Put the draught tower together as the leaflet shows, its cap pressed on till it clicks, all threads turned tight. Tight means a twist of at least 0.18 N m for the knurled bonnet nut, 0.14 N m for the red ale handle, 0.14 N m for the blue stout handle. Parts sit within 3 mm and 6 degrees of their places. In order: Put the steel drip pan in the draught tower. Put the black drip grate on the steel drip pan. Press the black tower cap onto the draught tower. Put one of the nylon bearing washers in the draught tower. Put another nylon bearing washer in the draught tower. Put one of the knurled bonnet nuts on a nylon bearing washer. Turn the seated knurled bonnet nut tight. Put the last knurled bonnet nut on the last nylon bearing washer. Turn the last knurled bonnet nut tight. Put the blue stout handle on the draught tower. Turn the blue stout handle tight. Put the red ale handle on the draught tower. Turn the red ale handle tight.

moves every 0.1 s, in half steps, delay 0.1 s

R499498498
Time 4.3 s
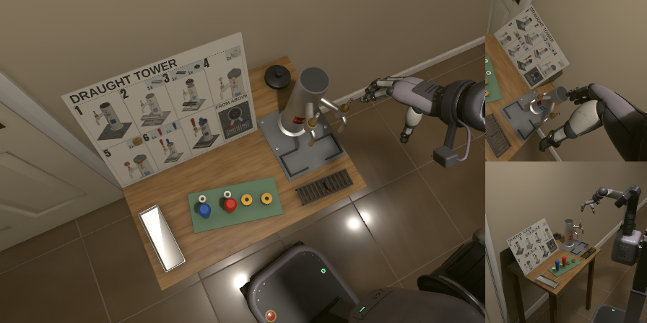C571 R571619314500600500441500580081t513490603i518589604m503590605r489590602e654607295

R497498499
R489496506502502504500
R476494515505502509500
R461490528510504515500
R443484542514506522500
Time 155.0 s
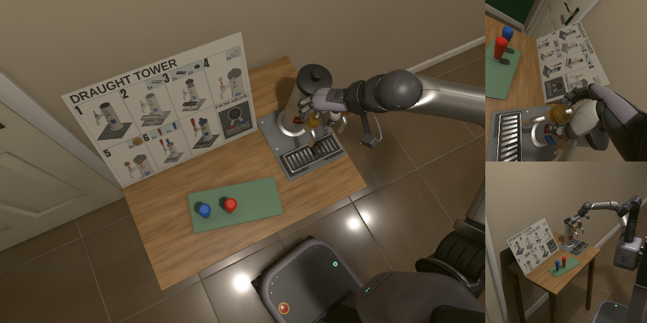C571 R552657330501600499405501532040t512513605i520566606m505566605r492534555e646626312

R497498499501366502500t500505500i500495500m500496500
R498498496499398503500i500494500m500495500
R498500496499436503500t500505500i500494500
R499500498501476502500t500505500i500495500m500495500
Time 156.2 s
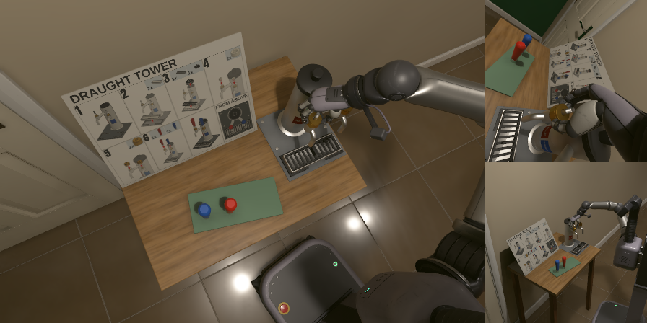C571 R552657331502600500405502530026t512520604i520558606m505559605r492534552e646626312

R498496496501644502500t503514497m500494498r500500498
R499496498503644501500t503515496i498490498m500493498r500500498e415424457
R499498498503646501500t504514497i498491498r500500498
R499498498502646499500t503512497i498492498m500494498r500501498
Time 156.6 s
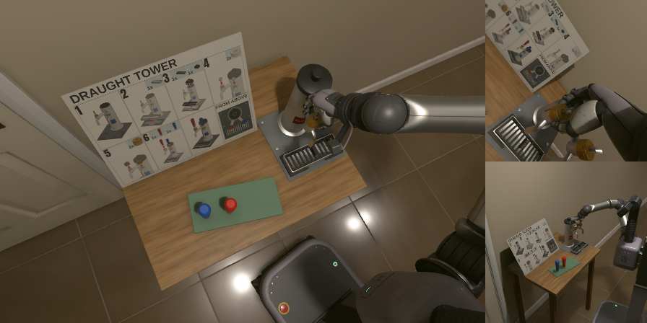C571 R552657331500600498456502590025t511521604i521558606m505559605r492534550e638614306

R501498497502638499500t502508498i499495499m500496499e382464462
R500498496504594498500t500503500i500498500m500499500r500500501
R500498496502536499500t499500500i500501500m500501500
R501498497502466499500t500498500i500502500m500502500
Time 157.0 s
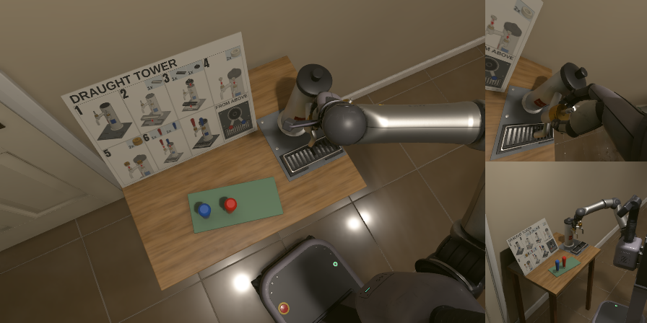C571 R551657331499600499530501595026t512520604i520558606m506559605r492535548e620607299

R501498497500412500500t500497500i500503500m500503500e577520524
R501498497500376500500t500496500i500504500m500504500
R499498498500362500500t500495500i500506500m500506500r500499503
R499498498500358500500t501496500m500503500r500499504e603568544
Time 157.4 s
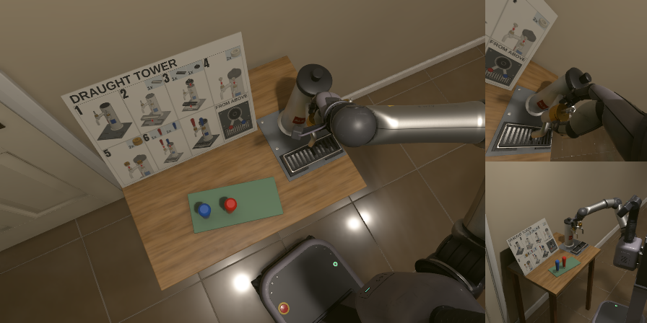C571 R552657331500600499497501600032t511517605i521561606m506562605r492534550e629609302

R498498496500358500500r500500504
R499498498501360502500r500500503
R500498500501360502500e542578541
R500498500501360502500i499500499
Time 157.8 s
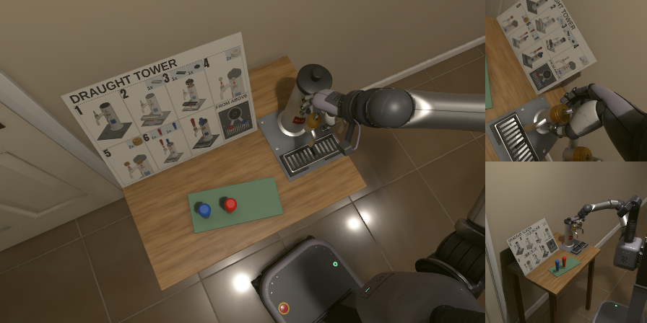C571 R552657330501600499425502567040t512514605i521566606m506565605r492534554e644620309

R498498501501358502500r500500501
R498498501499358503500
R497498499499364503500t500505500i500496500m500496500e436542532
R499498498499396503500m500495500
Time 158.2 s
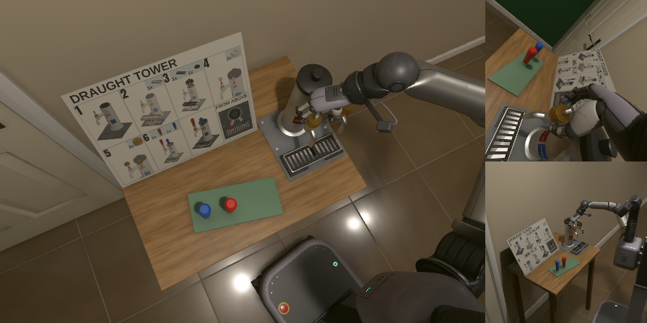C571 R552657331502600500400502493040t512513605i520566605m506565605r492533555e643630315

R498500496499434503500t500505500i500495500m500495500
Rt500505500i500496500m500495500
Ri500496500
Rt500502499i500501500m500499499
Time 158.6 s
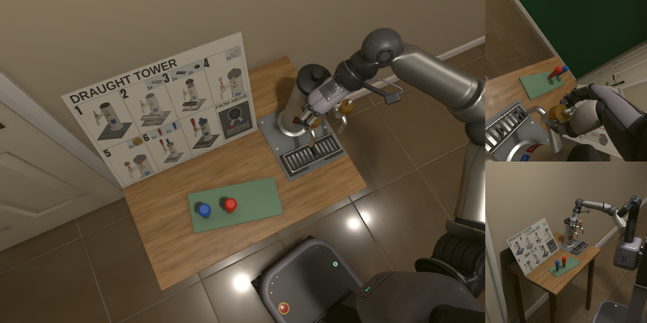C571 R552657331500600500414500448030t512518605i520561605m505560605r492533555e635634318

Rt501507499i500499500m500497499r500500499
Rt501513497i499496499m500495498r500500497
Rt502515496i499494499m500494498
R499498498502524499500t502517496i499493499m499492498
R498498496502568499500r500500498
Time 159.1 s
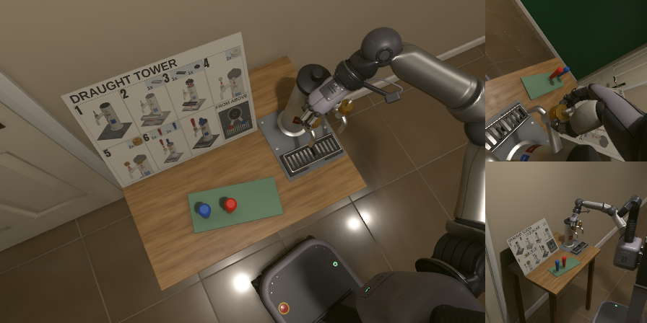C571 R552657331500600500415500448026t512520604i519559605m506559605r492534553e635634318

R498498496502610499500t502517496i500493499m499491498r500500498
R498498496500634500500i500493498r500500498e564462468
R498498496501642502500t501515496m500493497r500500498
R498500496499646503500t501512497i499495499m500494498r500500498e519442463
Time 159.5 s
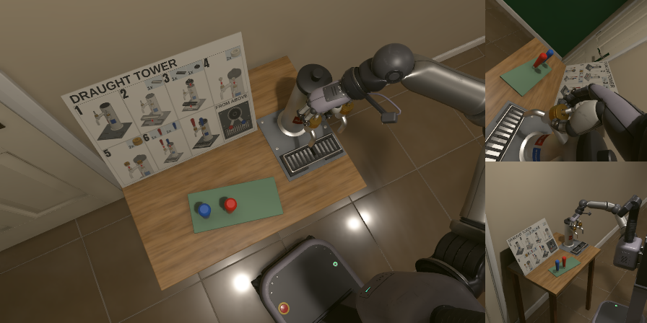C571 R552657331502600500400502494025t513521604i520559605m505558605r492534551e643630315

R498498496501646502500t501511497i499496499m500495498r500500498
R499498498501648502500t501510497r500501498e458422459
R499498498503648501500t502510498
R499498498503648501500t502512497i499494499m500493498e407426455
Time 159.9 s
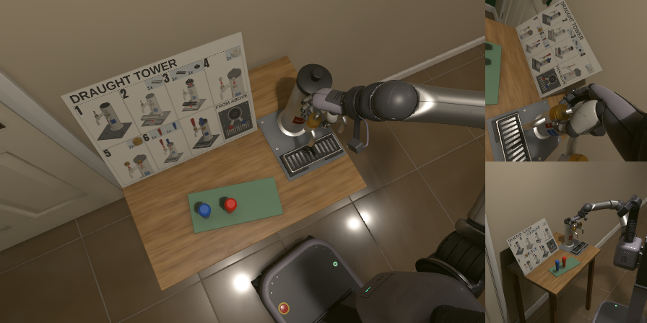C571 R552657330501600499428502569026t511521604i520559605m505559605r492534549e643619308

R499498498502648499500t503515496i499493498m500491497r500501499
R499498498502648499500i499492498e376452455
R499498498504620498500t501508498i500496499m500496499
R499498498504570498500t499500500i500501500m500501500r500499501
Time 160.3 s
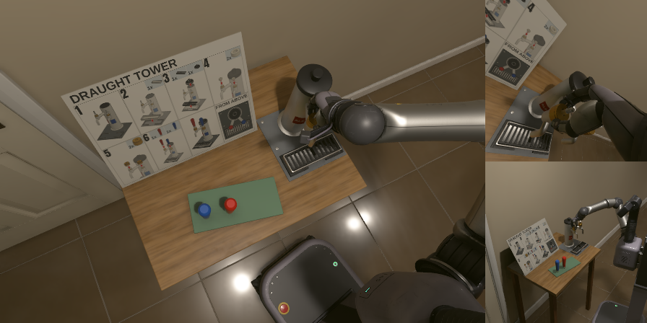C571 R552657331499600498503502600025t512521604i520559605m505558605r492535547e627608301

R501498497502502499500t499499500i500502500m500502500
R501498497500436500500t500498500i500503500m500503500e556514520
R501498497500392500500t500497500i500504500m500504500
R501498497500368500500t501495500i500505500m500505500r500500502
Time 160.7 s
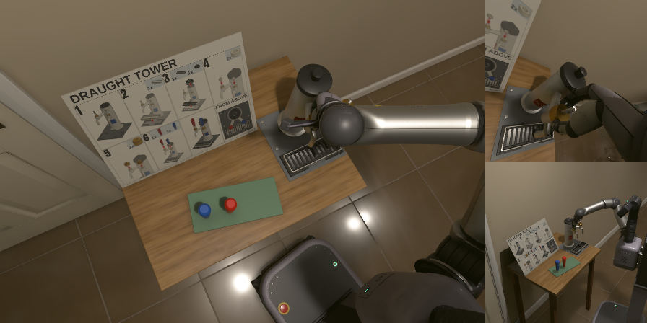C571 R551657331500600500521500598030t511519604i520561605m505560605r492534548e622606299

R501498497500362500500i500503500r500500504e608562544
R499498498501360502500i500502500r500499505
R499498498501360502500r500500505
R500498500501360502500e552580542
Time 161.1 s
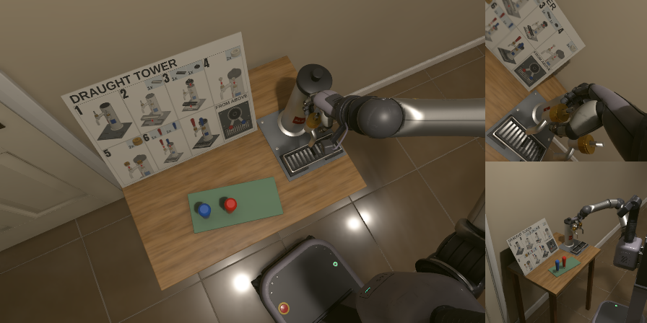C571 R552657330501600499448501585038t512514604i520565605m505565605r492534552e640615306

R500498500501360502500t500499500
R500498500501360502500r500500501
R498500501501360502500
R498498501501360502500e444546535
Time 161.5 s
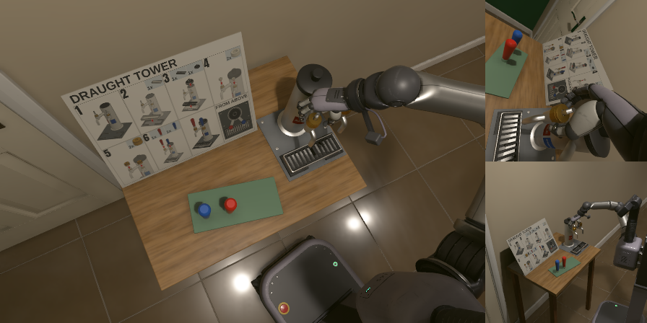C571 R552657330501600500403501522039t512514604i520565605m505565605r492534555e646627313

R497498499499380503500t500505500i500495500m500495500
R498500496499416503500
R498500496
R500498496500492500500t500504500i500496500m500495500
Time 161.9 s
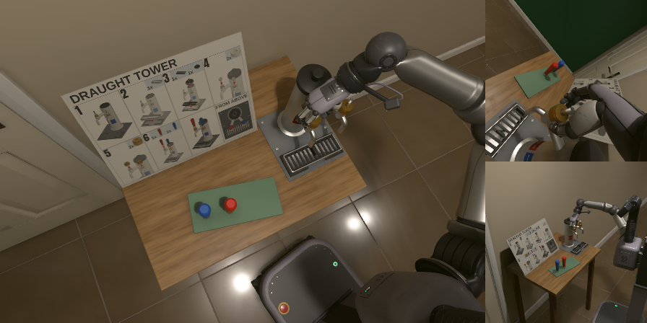C571 R552657331500600500411500455033t512516604i520562605m505562605r492534555e637633317

R501498497502532499500t500504500i500496500
R499498498502578499500t501500500i500501500m501500500
R501498497502614499500t501506499i500499500m500498499r500500499e564474475
R501498497500634500500t502512497i499496499m500495498r500500498
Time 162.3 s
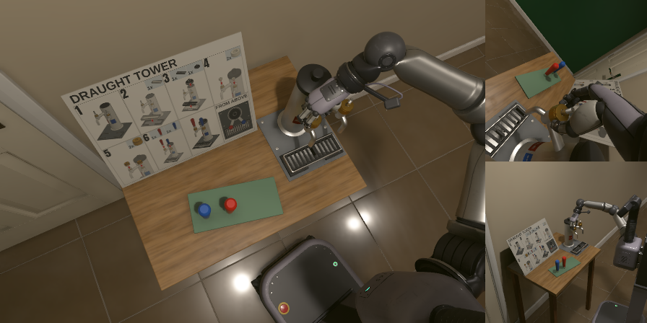C571 R552657331501600500407501464028t512518605i520559605m505559605r492534555e639632317

R500498496501640502500t502516496i499493499m499493498
R498498496501644502500i499493498m499492497r500500498e510436460
R498498496502644504500t502515496i499491498m500490497r500500498
R497498499501644502500m500490497r500500498
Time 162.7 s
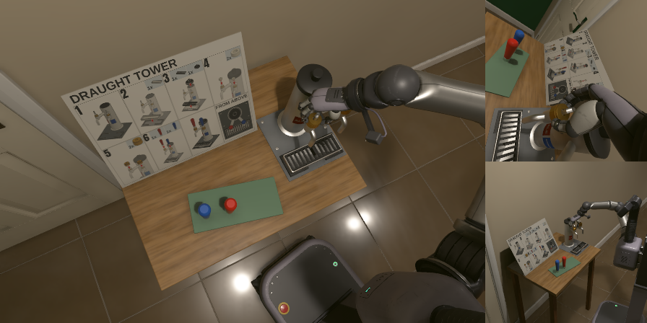C571 R552657331502600500408502539026t512521604i520559605m505559605r492534553e646624311

R499498498501644502500r500500498e426420456
R499498498501646502500r500500498
R499498498503646501500e388440456
R499498498502646499500t501515496r500500498
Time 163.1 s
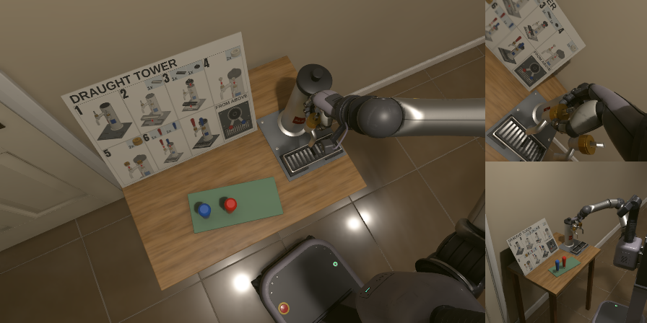C571 R552657331500600499466501594025t513521604i520558605m505559605r492534551e636612304

R499498498502616499500t500508498i500496499m500495498r500500499
R501496497502568499500t499500500i500501500m500501500r500500501
R501496497503500501500t500499500i500502500m500502500e500502500
R501498497500436500500t501498500i500503500m500503500e558514519
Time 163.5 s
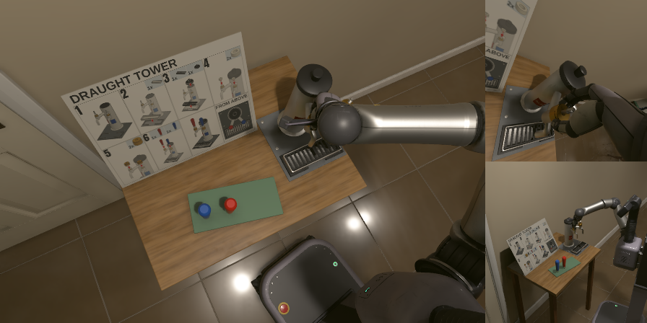C571 R551657331500600499533501594027t512520604i520558605m505559605r492534550e619605298

R501498497500390500500t501497500i500504500m500504500
R501498497500368500500t500495500i500505500m500504500r500500501e613544541
R501498497501360502500r500500503
R499498498501358502500m500502500r500500504
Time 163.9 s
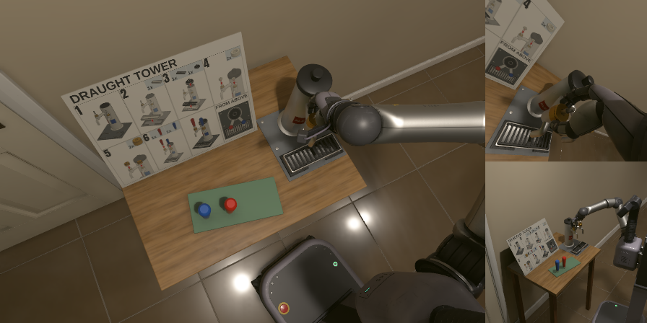C571 R552657331500600499487501599034t513517604i520563605m505563605r492534551e631609302

R499498498501358502500e579580546
R499498498501358502500
R500498500501360502500r500500501
R498500501501360502500e499570539
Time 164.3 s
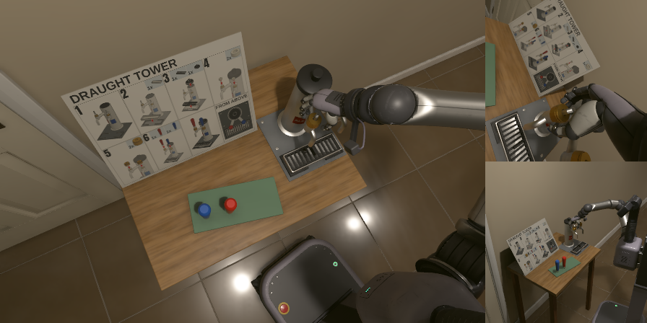C571 R552657330501600499419501559039t512514604i520565605m505565605r492534555e645621309

R498498501501358502500
R497498499499358503500
R497498499499378503500t500505500i500495500m500495500
R498498496499416503500
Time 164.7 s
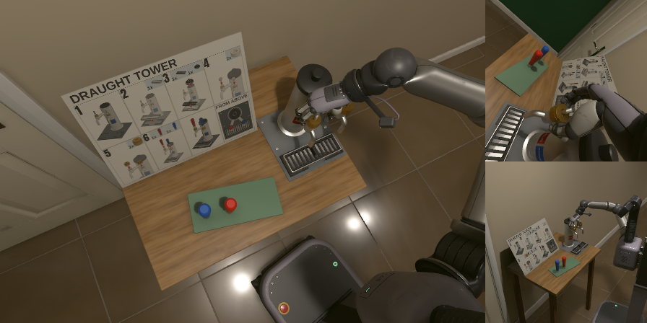C571 R552657331501600500401501483039t512514604i520565605m505565605r492534555e642631315

R498500496501454502500m500495500
Rt500504500i500496500m500495500
Rt500504500i500496500
R499498498500498500500i500499500m500499500
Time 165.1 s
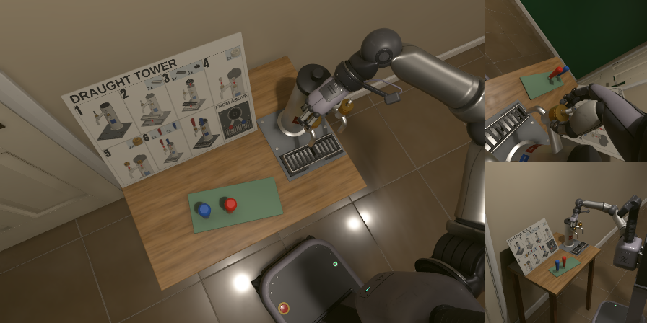C571 R552657331500600500415500448030t513518604i520560605m505560605r492534555e635633317

Rt501508498i499498499m500497498r500500498
Rt501513497i499496499m500494498
R499498498500508500500t501510497i499496499m500495498r500500497
R498498496502546499500t501511497i499495499m500494498e533496494
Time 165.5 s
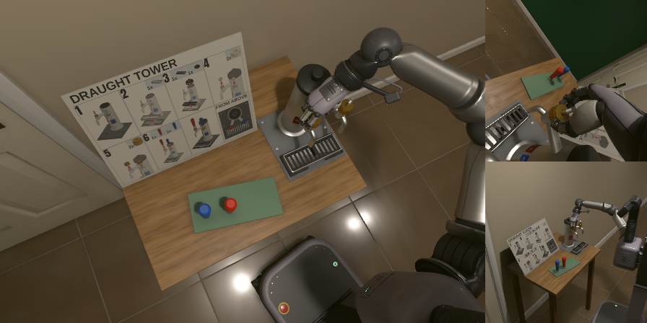C571 R552657331500600500415500447026t513520604i520558605m505559605r492534554e635633317

R498498496502592499500t500511498r500500498
R499498498500626500500r500500498
R501498497501640502500i500495499r500500498e556456465
R499498498499644503500t501513497i500494499m499493498r500500498
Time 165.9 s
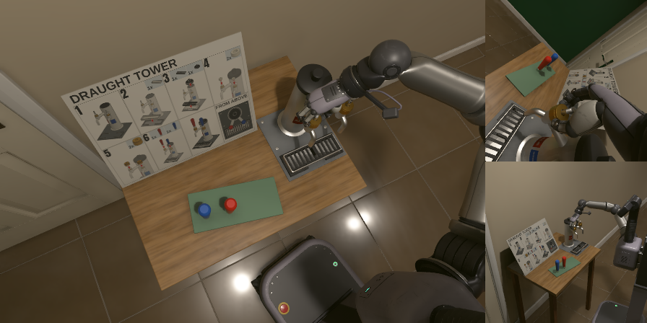C571 R552657331501600501401501485026t512520604i520558605m506558605r492534551e642630315

R498498496499646503500t502515496i499493499m499492498r500500498
R499498498501646502500r500500498e472422456
R499498498501648502500r500501498
R499500498503648501500t502513496
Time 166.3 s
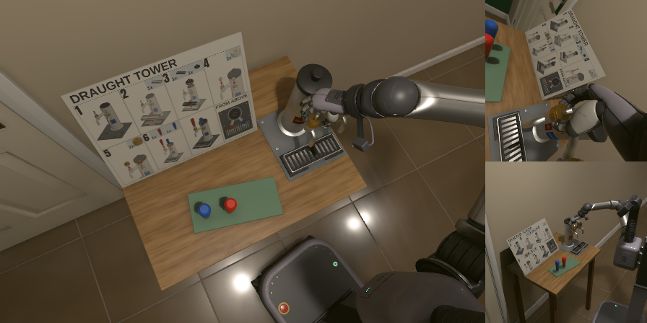C571 R552657330501600499421501561025t512521604i520558605m505559605r492534549e644620309

R499498498503648501500e394428450
R500498500502648499500t502511497m500493498r500501499
R499498498502640499500t501509498i499495499m500495498
R501498497502596499500t500503500i500499500m500499500e415482473
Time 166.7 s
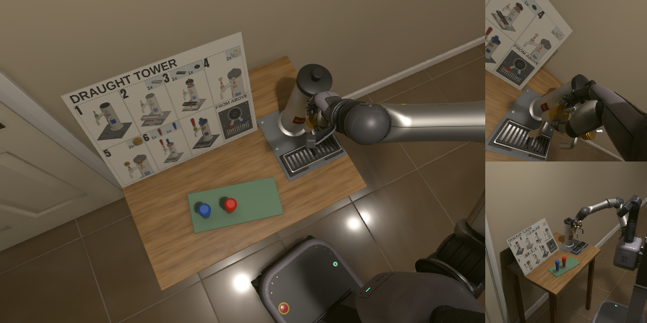C571 R551657331500600499493501600025t513521604i520558605m505558605r492535548e629608301

R501498497502538499500t499500500i500501500m500501500r500499501
R501498497500466500500t500499500i500503500m500502500
R501500497500412500500t500497500i500504500m500504500e579520528
R501498497500378500500t500496500i500505500m500505500
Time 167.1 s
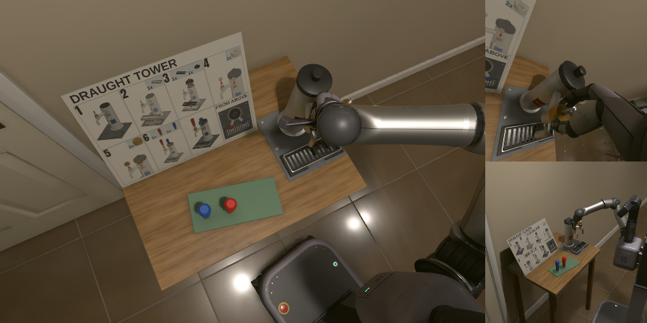C571 R551657331500600500527500596028t512519604i520559605m505560605r492535548e620605298

R501498497500364500500t500495500i500505500m500505500r500500503
R499498498501360502500r500499505e607568547
R499498498501360502500
R499498498501360502500r500500504
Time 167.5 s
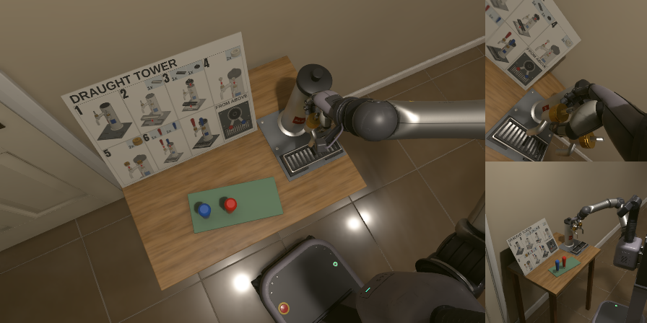C571 R552657331501600499457501590038t512514604i520565605m505565605r492534550e638612304

R500498500501360502500r500500503e540582544
R500498500501360502500
R498500501501360502500m501500500
R498498501499360503500
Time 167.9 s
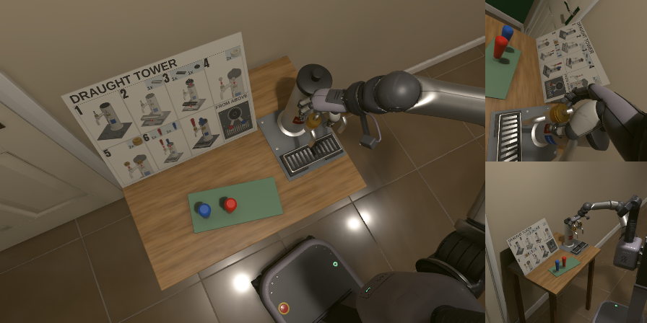C571 R552657330501600500405501532040t512513604i520566605m505566605r492534555e646625311

R497498499499366503500t500504500i500496500m500496500e437542534
R498498496499396503500t500505500i500495500m500495500
R498500496501436502500i500495500m500495500
R501500497500476500500t500504500i500495500m500495500
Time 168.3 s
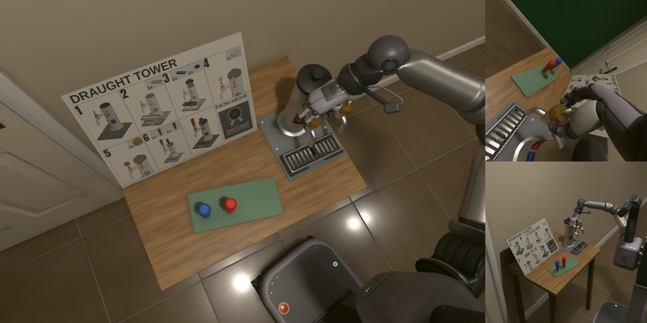C571 R552657331500600500409500459035t512516604i520563605m505563605r492534555e638632317

R501498497500510500500t500504500i500496500m500496500
R499498498500556500500t500501500i500499500m500499500
R499498498502598499500t501507499i500497499m500498499r500500499
R501498497502626499500t502514497i499494499m500494498r500500497e563464469
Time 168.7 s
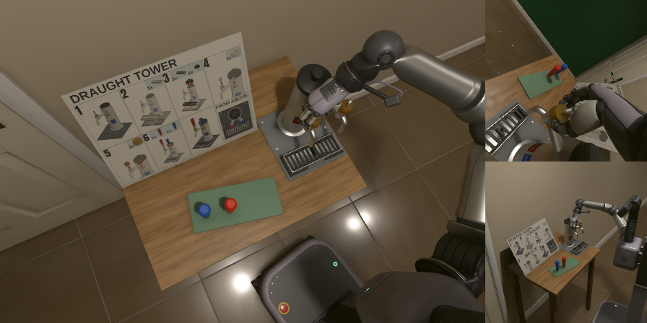C571 R552657331500600500409500458028t512518605i520559606m505559605r492534555e638632317

R500498496500638500500t502516496i499493498m500493497
R498498496501642502500t502516496i499490498m500490497
R498498496501644502500r500500498e495428457
R498498496501644502500r500500498
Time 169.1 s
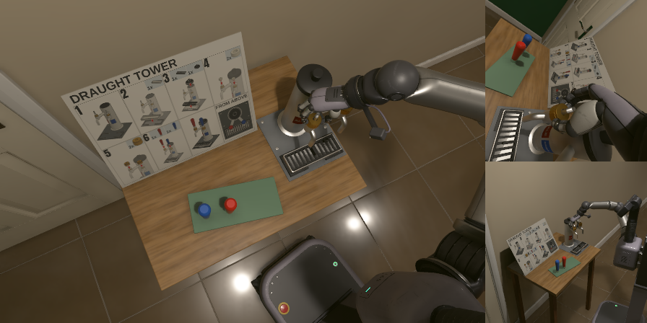C571 R552658331502600499405502530025t512521604i520558605m505559605r492534552e646625311

R498498496503644501500t503514497m499491498r500500498
R499498498503644501500t504512497i498493498m499493498r500500498e413422452
R499498498504646500500t504511497i498494498m499494498r500500498
R499498498502646499500t503509498i498495499m500495498r500501498
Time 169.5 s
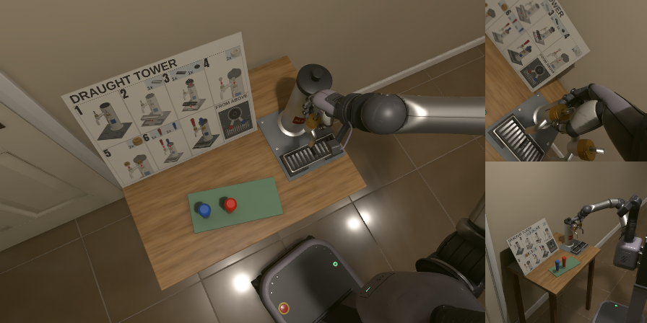C571 R552658331500600498456502590025t511521604i521558605m505558605r492534550e638612304

R499498498502636499500t502506499i499496499m500497499e380466458
R498498496502594499500t500502500i500499500m500499500r500500501
R500498496504536498500t499500500i501500500m500501500
R501498497502466499500t500499500i500502500m500502500
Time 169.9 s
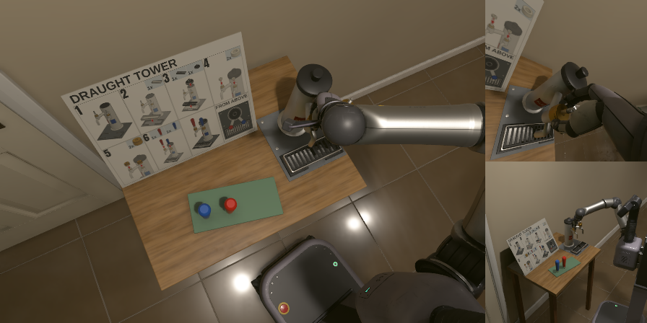C571 R551657331500600499530501595026t512520604i520558605m505558605r492534549e620605297

R501498497500410500500t500497500i500503500m500503500e579518528
R501498497500376500500t500496500i500504500m500504500
R501498497500362500500t500494500i500505500m500506500r500500503e615556549
R499498498501360502500t501496500m500504500r500500504
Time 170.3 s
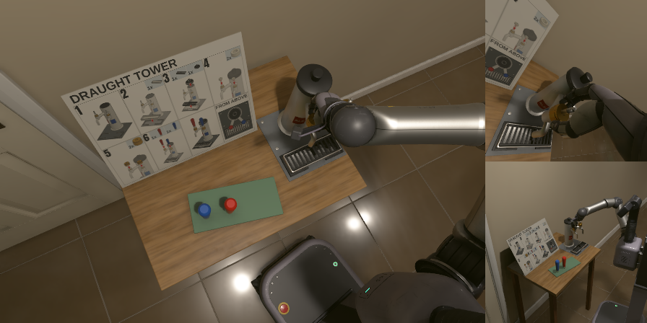C571 R552658331500600499496501600032t512517605i520561605m505562605r492534550e628607300

R499498498501360502500r500500504
R499498498501360502500r500500503e569584547
R500498500501358502500
R500498500501358502500
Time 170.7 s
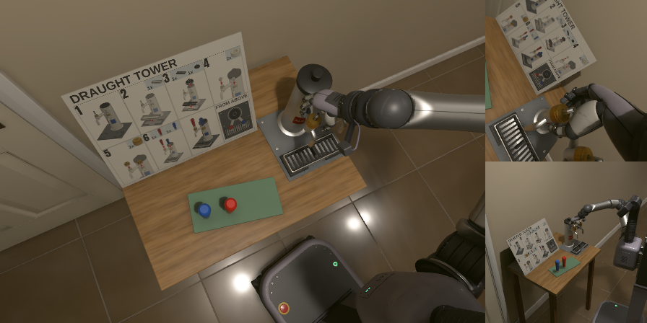C571 R552657330501600499426501567040t513513604i520565605m505566605r492534554e644618307

R498498501501358502500
R497498499501358502500e457554539
R497498499499364503500t500505500i500495500m501496500
R497500499499396503500m501495500
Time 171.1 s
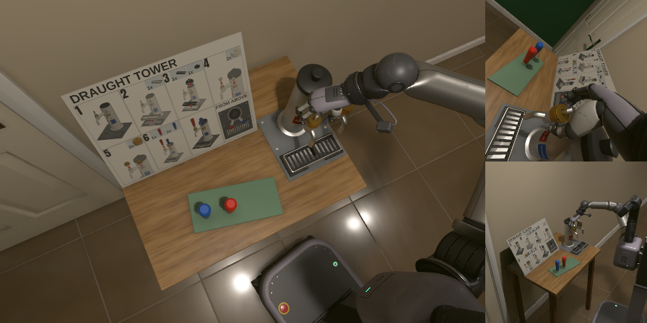C571 R552657331501600500400501493040t513513604i520565605m505566605r492534555e643629314

R499500498499436503500t500505500i500495500m500495500
R500498496501470502500t500505500i500495500m500495500
R500498496t500501500i499499500m500499500
Rt500505499i499497499m500498499
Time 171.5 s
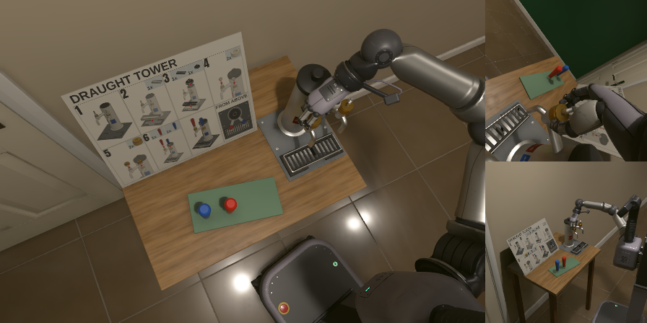C571 R552657331500600500414500449030t513518605i520559605m505560605r492534555e636633317

Rt501512497i499495498m500495498r500500498
Rt501517495i499492498m500493497
Rt501516496r500500497
R498498496500524500500t501511498i499494499m500495499
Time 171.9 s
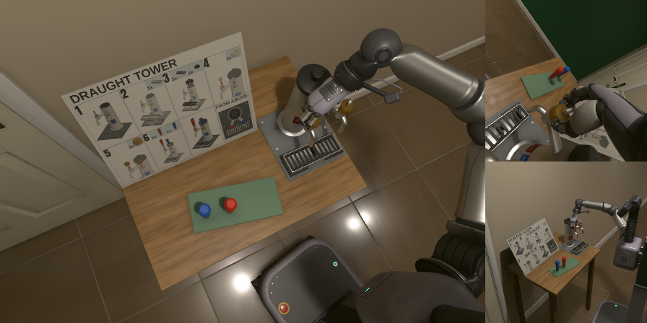C571 R552657331500600500415500447026t513520604i520558605m506558604r492534553e635633317

R498498496499570498500r500500498
R501498497502612499500t501512497r500500498e566476476
R501498497500636500500t501512497r500500498
R501498497501642502500r500500498
